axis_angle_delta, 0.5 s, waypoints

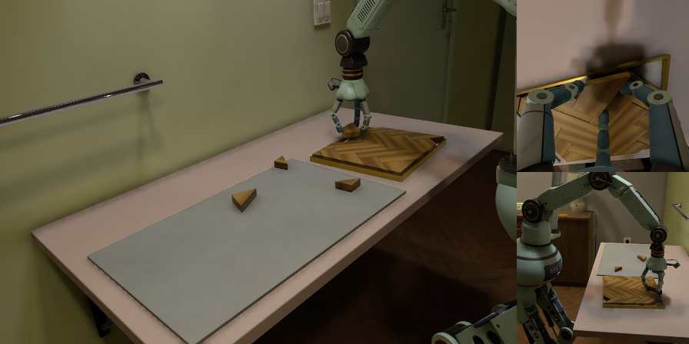R 573 67 53, 0 -1 -100, -31 -95 1, 55, tips 0 -39 147, 30 18 147, -28 18 146. Base. Camera -490 783 478, 86 -32 -40, -38 -92 -9

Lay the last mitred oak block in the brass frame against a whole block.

position: -0.4 -0.2 -1.4; rotation: 0.95 0.29 -0.07 0.5; gripper: 4.0; thumb: 0.0 0.9 -0.2; index: -0.7 -0.8 -0.2; middle: 0.5 -0.6 -0.2
